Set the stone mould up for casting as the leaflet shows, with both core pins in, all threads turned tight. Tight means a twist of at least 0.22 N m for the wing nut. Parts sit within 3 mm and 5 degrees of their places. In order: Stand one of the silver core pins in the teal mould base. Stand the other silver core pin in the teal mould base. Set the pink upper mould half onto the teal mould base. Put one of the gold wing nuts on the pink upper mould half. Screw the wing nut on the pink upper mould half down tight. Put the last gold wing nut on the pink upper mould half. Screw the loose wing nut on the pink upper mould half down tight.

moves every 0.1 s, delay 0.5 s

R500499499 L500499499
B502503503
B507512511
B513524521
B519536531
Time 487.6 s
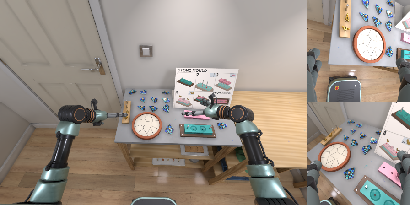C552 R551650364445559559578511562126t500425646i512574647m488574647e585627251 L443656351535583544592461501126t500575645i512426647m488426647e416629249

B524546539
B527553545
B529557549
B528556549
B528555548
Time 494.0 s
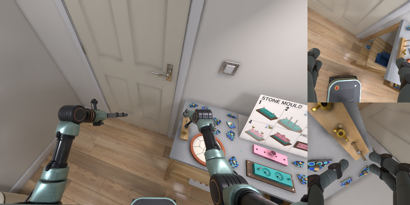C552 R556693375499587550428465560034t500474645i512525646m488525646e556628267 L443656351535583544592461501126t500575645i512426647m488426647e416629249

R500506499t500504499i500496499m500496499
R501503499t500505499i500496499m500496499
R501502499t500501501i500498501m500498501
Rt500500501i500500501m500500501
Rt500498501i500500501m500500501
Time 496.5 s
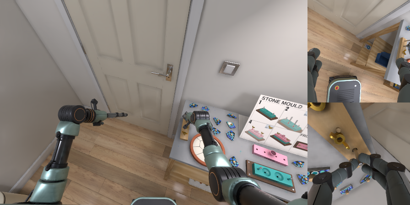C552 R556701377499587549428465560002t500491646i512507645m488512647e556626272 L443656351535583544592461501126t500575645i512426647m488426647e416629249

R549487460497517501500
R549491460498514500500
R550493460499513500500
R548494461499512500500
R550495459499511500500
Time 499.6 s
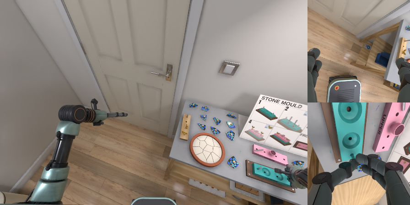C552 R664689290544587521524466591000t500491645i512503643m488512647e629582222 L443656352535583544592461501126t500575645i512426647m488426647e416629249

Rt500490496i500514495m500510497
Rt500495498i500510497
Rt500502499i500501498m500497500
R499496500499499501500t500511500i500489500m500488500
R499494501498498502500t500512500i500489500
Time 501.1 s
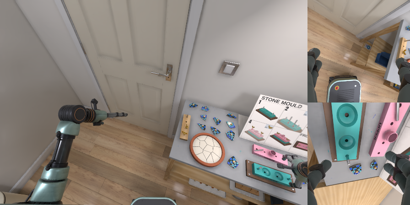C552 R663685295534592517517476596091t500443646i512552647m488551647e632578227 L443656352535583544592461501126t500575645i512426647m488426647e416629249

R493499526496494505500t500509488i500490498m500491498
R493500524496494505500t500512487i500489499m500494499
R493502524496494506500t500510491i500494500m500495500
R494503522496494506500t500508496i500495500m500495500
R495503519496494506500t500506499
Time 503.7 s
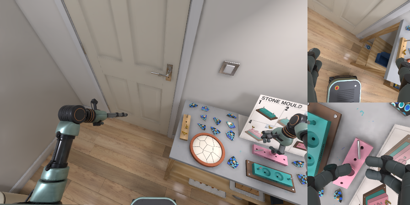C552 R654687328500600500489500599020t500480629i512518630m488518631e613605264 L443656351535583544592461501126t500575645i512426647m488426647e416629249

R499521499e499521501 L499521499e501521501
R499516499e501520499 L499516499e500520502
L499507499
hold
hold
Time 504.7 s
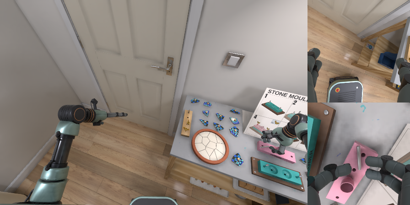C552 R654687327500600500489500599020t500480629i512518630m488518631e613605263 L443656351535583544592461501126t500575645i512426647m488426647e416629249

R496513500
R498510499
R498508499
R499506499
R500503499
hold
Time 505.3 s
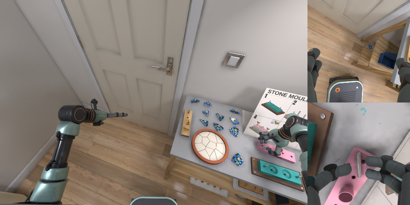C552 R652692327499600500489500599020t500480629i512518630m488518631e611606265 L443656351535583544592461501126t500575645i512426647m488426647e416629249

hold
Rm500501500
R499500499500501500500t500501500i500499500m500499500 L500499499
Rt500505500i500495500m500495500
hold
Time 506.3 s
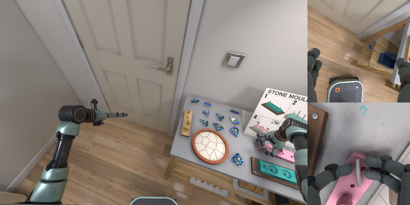C552 R652696328500600500489500599015t500483629i512516630m488515630e609607268 L443656351535583544592461501126t500575645i512426647m488426647e416629249

Rt500504500i500495500m500495500
Rt500500499i500499500m500499500
Rt500501499i500499499m500499499
Rt500502498i500498498m500498498
Rm500499499
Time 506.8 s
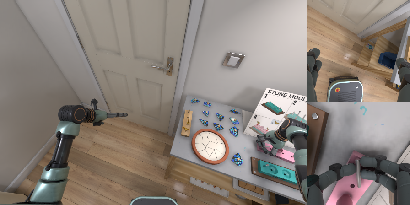C552 R652696328500600500489500599005t500487629i512509631m488510631e609607268 L443656351535583544592461501126t500575645i512426647m488426647e416629249

Rt500504498i500498499m500498499
hold
hold
R499498499
R499496499
R500494498500497500500
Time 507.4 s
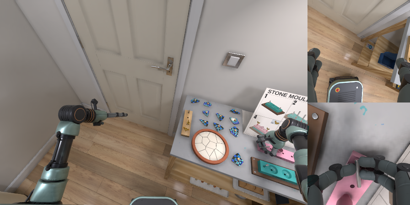C552 R652696328500600500489500599003t500488629i512507630m488508630e609607268 L443656351535583544592461501126t500575645i512426647m488426647e416629249

R499493498500494500500
R498493496500485500500
R497495495500476499500
R497497493500469500500
R496498492500465500500
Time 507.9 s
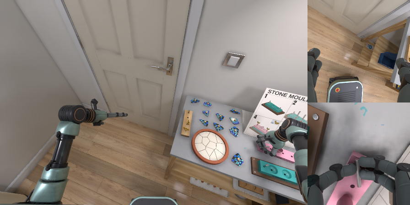C552 R652696327500600500490500599002t500488629i512508630m488508630e609607268 L443656351535583544592461501126t500575645i512426647m488426647e416629249

R496498492500464500500
R496499492500464500500
R497500493500467500500
R497501494500471500500
R498502496500481500500
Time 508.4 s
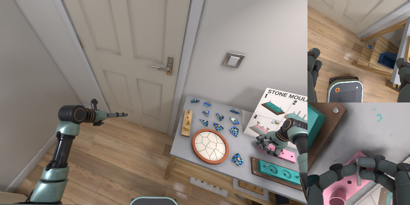C552 R651694326500600500457500590002t500488629i512508630m488508630e611608263 L443656351535583544592461501126t500575645i512426647m488426647e416629249

R498503498500490500500
hold
R499501499
R500500499
R499500499
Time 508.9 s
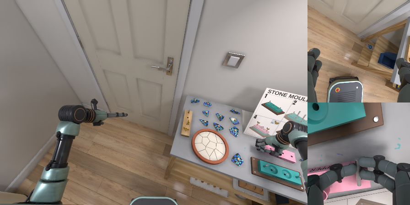C552 R650694322500600499413500549002t500488629i512508630m488508630e612608258 L443656351535583544592461501126t500575645i512426647m488426647e416629249

hold
hold
Rt500501500i500499500m500499500
Rt500500499i500499500m500499500
Rt500498500i500502500m500502500
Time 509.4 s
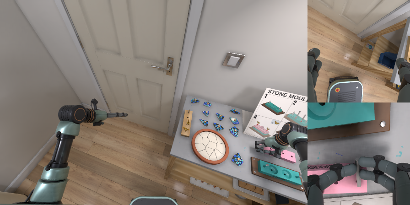C552 R650696322500600499409500541002t500488629i512508630m488508630e611609258 L443656351535583544592461501126t500575645i512426647m488426647e416629249

R500499499t500497500i500503500m500503500
Rt500496500i500505500m500505500
R500497499t500492500i500510500m500509500
R499495499t500494500
R499492499m500506501
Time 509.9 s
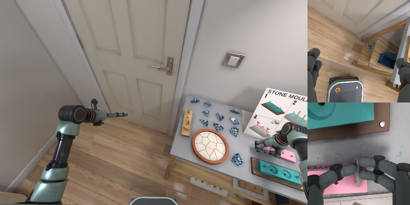C552 R649696322500600499409500541002t500488629i512508630m488508630e611609258 L443656351535583544592461501126t500575645i512426647m488426647e416629249

R499486499t500499501
R499479499m500502501
R499473498
R499472499m500501500
R499481499
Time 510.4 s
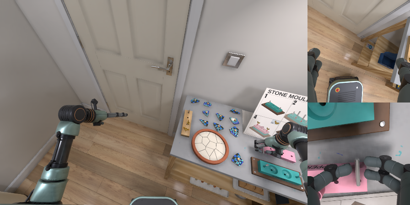C552 R649695322500600499409500541019t500480629i512517630m488516630e611609258 L443656351535583544592461501126t500575645i512426647m488426647e416629249

R499492499
hold
hold
hold
hold
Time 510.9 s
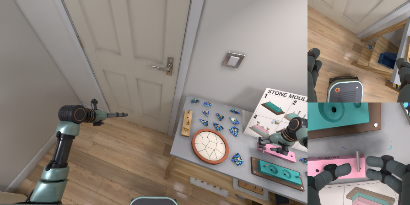C552 R649684322501600499409501541022t500480630i512519630m488519631e616605253 L443656351535583544592461501126t500575645i512426647m488426647e416629249

Rt500498502i500502502m500502502
Rt500487511i500514511m500513511
Rt500469517i500534517m500533517
Rt500455514i500543514m500543514
Rt500460506i500538506m500538506
Rt500474499
Rt500487497i500513498m500514498
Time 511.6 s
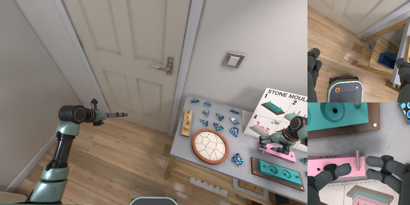C552 R649683322500600499409500541022t500480630i512519631m488519631e617604252 L443656351535583544592461501126t500575645i512426647m488426647e416629249

hold
Ri500504499m500504499
Rt500499500
R500498499501502499500t500511500i500491500m500492500
R500497499503506499500t500513500i500488500m500488500
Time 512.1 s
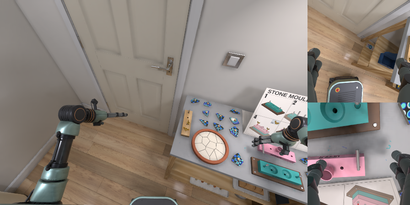C552 R649683322500600499409500541120t500430647i512567648m488567648e617604252 L443656351535583544592461501126t500575645i512426647m488426647e416629249

R499497498504513498500t500512500i500488500m500489500
R499496498505518498500t500508499i500489499m500490499
R499496498506521498500t500506500i500489500m500490500
R499496498507523498500t500506500i500488500m500489500
R499496498508523499500t500506500i500488500m500488500
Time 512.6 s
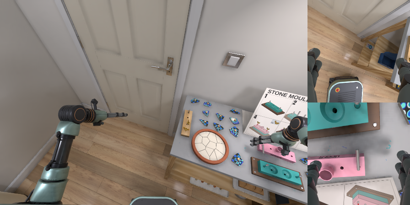C552 R649683322501600500409501542126t500427646i512572647m488572647e617604252 L443656351535583544592461501126t500575645i512426647m488426647e416629249

R498496498508523499500t500507500i500488500m500489500
R499497498508523499500t500508500i500488500m500489500
R499497498509522500500t500508500i500488500m500488500
R499497498509522501500t500508500i500488500m500488500
R498498498509522502500t500509500i500488500m500488500
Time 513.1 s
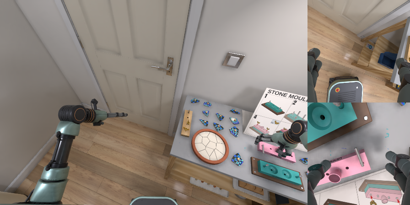C552 R649682322506600508427498569093t500442646i512552647m488554647e620602245 L443656351535583544592461501126t500575645i512426647m488426647e416629249

R499498498509523502500t500509500i500488500m500488500
R499498498509522502500t500511500i500488500m500488500
R499498498510521502500t500512500i500493500m500488500
R498499498510521503500t500512500i500495500m500494500
R499499498510521504500t500512500i500496500m500495500
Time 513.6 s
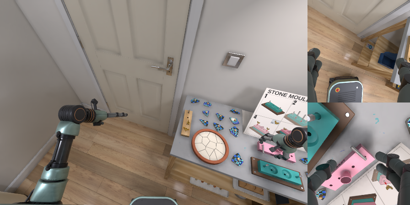C552 R649681322512597520461486591065t500453646i512535647m488537647e624597237 L443656351535583544592461501126t500575645i512426647m488426647e416629249

R499499498510521504500t500509500i500499500m500499500
R499499498511521504500t500503499i500496499m500495499
R498500498511521505500t500503500i500499500m500499500
R499500498511520505500t500502499i500498499m500498499
R499500498512520506500t500506499i500497499m500497499
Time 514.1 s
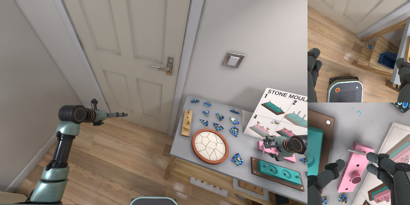C552 R649681322518594530499469595034t500469646i512521647m488521647e626593232 L443656351535583544592461501126t500575645i512426647m488426647e416629249

R499501498512520506500t500501500i500500501m500500499
R499501498512519506500t500502500i500498500m500498500
R498501498512519507500t500500501i500502501m500502501
R498502498513519508500
R499502498513519508500
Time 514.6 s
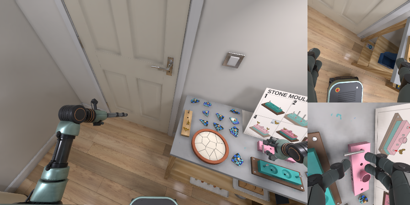C552 R649681321524588540537453580023t500478645i512518646m488518647e627590229 L443656351535583544592461501126t500575645i512426647m488426647e416629249

R499502498513518508500
R499502498513518509500
R499503498513518509500
R499503498513516509500
R499502499512513508500
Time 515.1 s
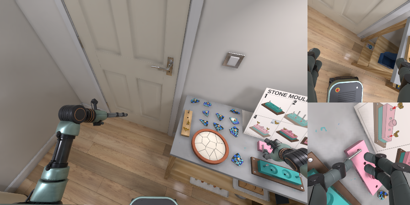C552 R649682321529582550567445550020t500480645i512517647m488517647e626591225 L443656352535583544592461501126t500575645i512426647m488426647e416629249

R499502499509511506500
R499501499506507504500
R500500499503503502500
hold
hold
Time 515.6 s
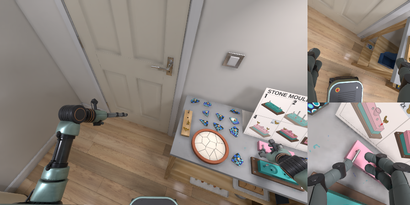C552 R649684321534574558586450513020t500480646i512518647m488518647e622595221 L443656352535583544592461501126t500575645i512426647m488426647e416629249

hold
R499505500t500502499i500498499m500498499
R498512501t500507497i500495498m500495498
R498515501500501500500t500503499i500498499m500498499
R499513500t500507498i500495499m500495499
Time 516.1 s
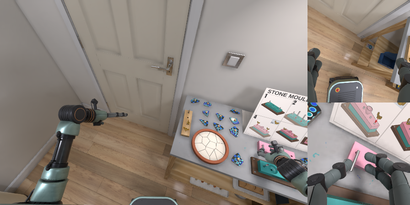C552 R649685321536570561590456499020t500480646i512518647m488518647e621598220 L443656352535583544592461501126t500575645i512426647m488426647e416629249

R499510499t500510497i500492498m500492498
R498507499t500511496i500491497m500491497
R499505499t500494503i500504502m500504502
Rt500490504
R500500499
Ri500503501
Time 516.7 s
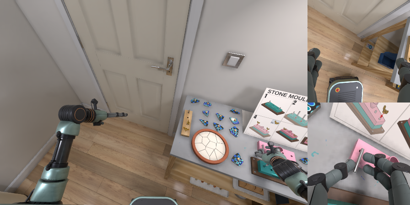C552 R649691321536571561590456498012t500485644i512515645m488515645e616604221 L443656352535583544592461501126t500575645i512426647m488426647e416629249

Rm500501500
hold
hold
Rt500508500i500496500m500493499
Rm500491498
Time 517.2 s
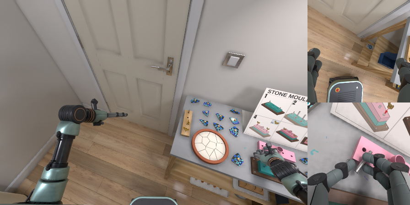C552 R649693321536570561590456498014t500484645i512515647m488515647e613607222 L443656352535583544592461501126t500575645i512426647m488426647e416629249

Rm500491497
Rm500491497
Rt500503500i500498500m500490496
Rt500505499m500490496
Rt500507498i500497499m500489495
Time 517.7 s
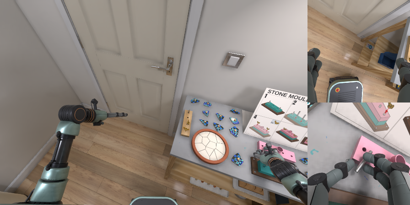C552 R649693321536570561590456498010t500486646i512514647m488513646e613607222 L443656352535583544592461501126t500575645i512426647m488426647e416629249

Rt500509497
Rt500510496
Rt500511494m500489495
Rt500501499i500502501m500495498
Rt500502498m500492496
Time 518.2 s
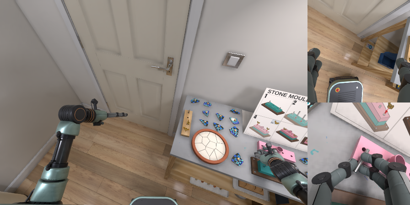C552 R649693321536570561590456498003t500489647i512511647m488506644e614607222 L443656352535583544592461501126t500575645i512426647m488426647e416629249

R499498500i500503501m500490495
R499493499t500504497i500505501
R500487499500499499500t500507497i500506501
R500480499497496496500t500509496i500502500m500491496
R499477499493492491500
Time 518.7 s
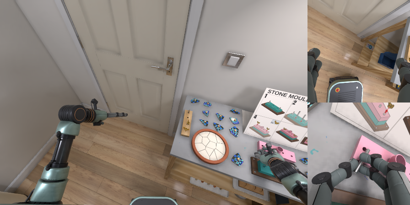C552 R649693321536571561590456498001t500490646i512509646m488507645e613607222 L443656352535583544592461501126t500575645i512426647m488426647e416629249

R500477496487487485500
R501480493483483480500
R503483491481481479500
R504485488480480479500
R505487485479480479500
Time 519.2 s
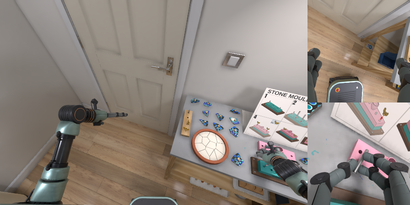C552 R649687321537571560588452503004t500489645i512514647m488505644e617603221 L443656352535583544592461501126t500575645i512426647m488426647e416629249

R505489483478480479500
R506491481478480481500
R507493480477480482500
R508494480477480483500
R508496479476480483500
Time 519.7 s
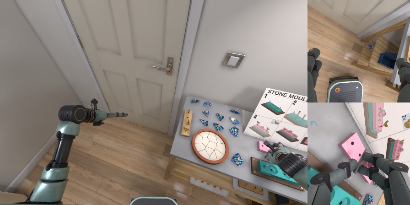C552 R650679317545574550558433547003t500489645i512514647m488505644e625592221 L443656352535583544592461501126t500575645i512426647m488426647e416629249

R507497479476480484500
R507499479475480485500
R507500481475480485500
R506502482474480486500
R505503484473480487500
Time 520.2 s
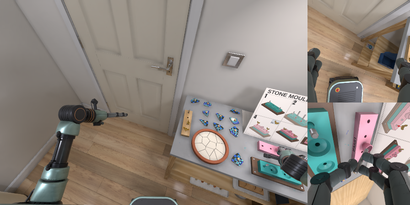C552 R655675307554575537511450586003t500489645i512514647m488505644e630582223 L443656352535583544592461501126t500575645i512426647m488426647e416629249

R505503486474481488500
R504504489476483490500
R502503492480486492500
R500502495486490495500
R500501497492494497500
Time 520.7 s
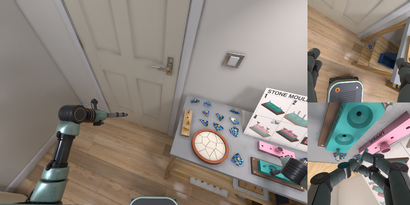C552 R659676297563574524469496595003t500489645i512514647m488505644e630581222 L443656352535583544592461501126t500575645i512426647m488426647e416629249

R499500498496497498500
R499499499
hold
hold
R501502499494500500500
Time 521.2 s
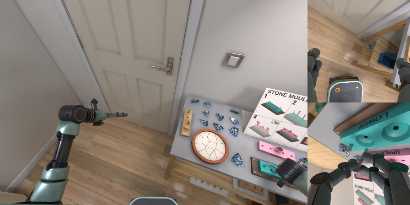C552 R661678292569571515448533579003t500489645i512514647m488505644e625589219 L443656352535583544592461501126t500575645i512426647m488426647e416629249

R502506500488500501500
R501509500489500501500
R500510500494500500500
R499508499497500500500
R499505499
hold
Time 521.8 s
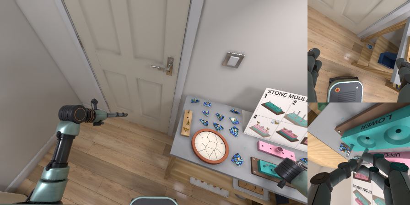C552 R661679292570571512448538576003t500489645i512514647m488505644e624592219 L443656352535583544592461501126t500575645i512426647m488426647e416629249

hold
R500499499
hold
hold
hold
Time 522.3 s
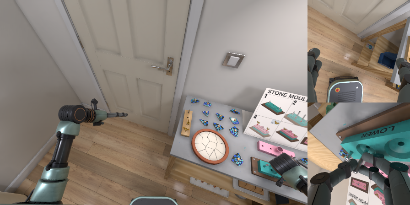C552 R662684292569573504447546571003t500489645i512514647m488505644e618601221 L443656352535583544592461501126t500575645i512426647m488426647e416629249

R499500498
R499501498
R499502498
R500502499
R500503500
R499503500
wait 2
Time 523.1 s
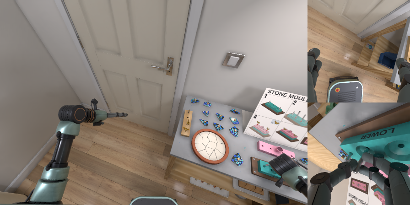C552 R662684292569573504447546571003t500489645i512514647m488505644e618602221 L443656352535583544592461501126t500575645i512426647m488426647e416629249

Rt500503501i500497500
Rt500504501i500495500
Ri500496500m500493497
R500500499t500502498i500501500m500498499
R500501499t500501497i500503499m500502500
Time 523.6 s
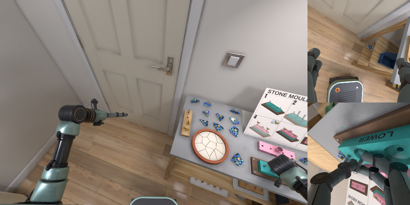C552 R662686292569572504447546571003t500489645i512513647m488506644e616604221 L443656352535583544592461501126t500575645i512426647m488426647e416629249

Rt500499497i500504499m500503500
R500499499t500498498i500506500m500504500
R500494499t500496499i500508501m500505500
R499488500t500487500i500517501m500516501
R498481501502500502500i500514501m500516502
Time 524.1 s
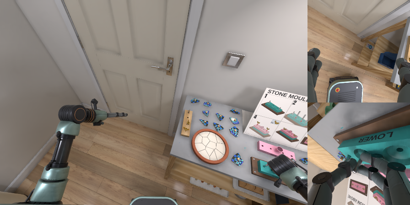C552 R662686292569573504447546571003t500488647i512511647m488505644e616604221 L443656352535583544592461501126t500575645i512426647m488426647e416629249

R494477504504499506500t500491501i500507500
R481479516505497510500
R468484527506497512500i500499500m500503501
R461489535507497511500
R460492536506498509500
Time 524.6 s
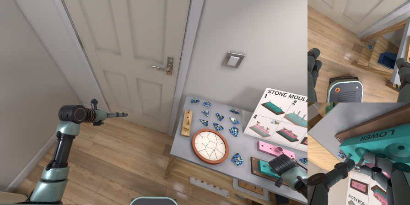C552 R662684292569573504447546571015t500483645i512519646m488512644e618602221 L443656352535583544592461501126t500575645i512426647m488426647e416629249

R460494536505498508500
R459495537505498508500
R459496536504498507500
R459496536504498506500
R459497537504498506500
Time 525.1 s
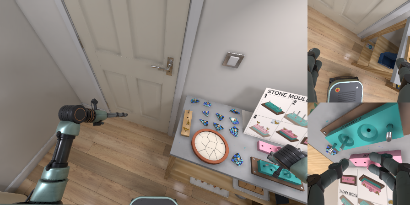C552 R650676303556582514438530573034t500474646i512526646m488525646e625592224 L443656352535583544592461501126t500575645i512426647m488426647e416629249

R458498538504498507500
R459499536504498506500
R460499535504498506500
R460499536504499506500
R460499536504499506500
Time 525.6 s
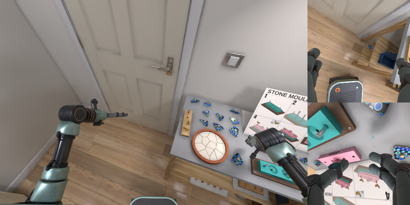C552 R628674322544587522433515572035t500474646i512526647m488525647e611612231 L443656352535583544592461501126t500575645i512426647m488426647e416629249

R459500537505498506500
R460500536505498506500
R460501536504498506500
R459502536504498506500
R460502536505498507500
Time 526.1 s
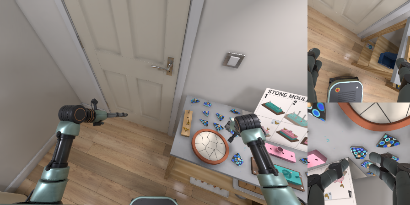C552 R607674342532590529429502571035t500474646i512526647m488525647e589626246 L443656351535583544592461501126t500575645i512426647m488426647e416629249

R460502536505498507500
R460504536505498508500
R462505534506498508500
R466505530506498509500
R473506525506498509500
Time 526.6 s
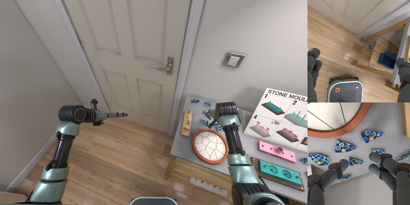C552 R585675362521590537428490568035t500474646i512526647m488525647e570629262 L443656351535583544592461501126t500575645i512426647m488426647e416629249

R482505516505498507500
R491503508503499504500
R496500502
R499499500
hold
